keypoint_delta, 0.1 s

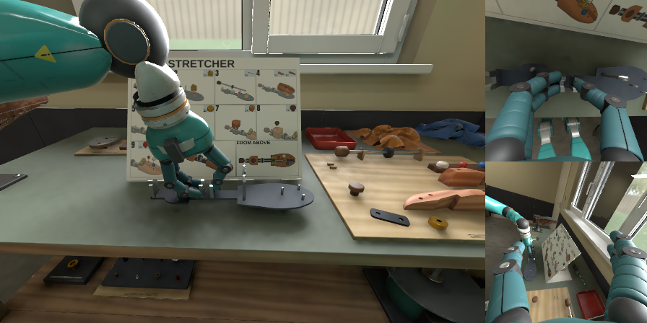R 341 -197 325, -95 7 31, 27 -34 90, 126, tips 0 -75 146, 12 74 147, -12 74 147. L -69 198 285, 17 94 29, 98 -19 4, 17, tips 0 19 145, 12 -14 146, -12 -16 145. Base. Head -7 28. Camera 252, 0 46 89, 100 0 0

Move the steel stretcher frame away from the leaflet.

R500500500 L502504499486503499514497501t500468482i500521491m500525487 B500500500 E500500
